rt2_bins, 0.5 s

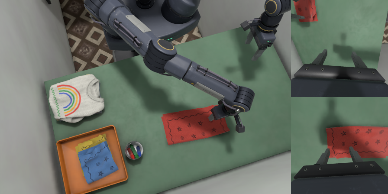R 595 150 61, 7 -5 -100, 1 -100 5, 64. L 379 346 167, 24 -6 -97, -95 20 -24, 80. Base. Camera 653 -196 984, -24 7 -97, 29 96 0

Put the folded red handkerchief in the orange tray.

0 133 140 124 136 128 111 107 122 132 131 131 134 134 69 128 128 128
